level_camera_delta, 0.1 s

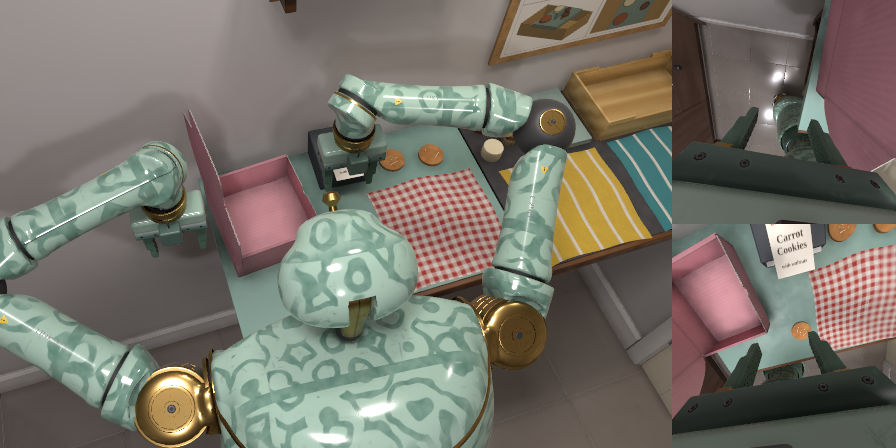R 73 951 666, 0 100 0, 96 0 26, 66. L -216 951 522, 0 100 0, 97 0 24, 69. Base. Camera 1145, 5 86 51, 100 -5 0

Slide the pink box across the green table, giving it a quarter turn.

R465532513501490500474 L460508477503512500486 B500500500
